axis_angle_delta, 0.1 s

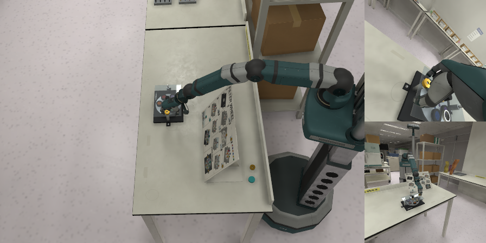R 800 114 987, 1 0 -100, 99 13 1, 33, tips 15 14 124, 16 81 125, 6 44 74. Base. Camera 342 1030 2565, 21 -48 -85, -95 -31 -6

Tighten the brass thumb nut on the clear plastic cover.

position: 0.1 -1.4 0.0; rotation: -0.05 0.04 -1.00 0.9; gripper: 3.1; thumb: 0.0 0.0 0.0; index: -0.2 -0.4 0.0; middle: 0.0 0.0 0.0
base: 0.0 0.0 0.0
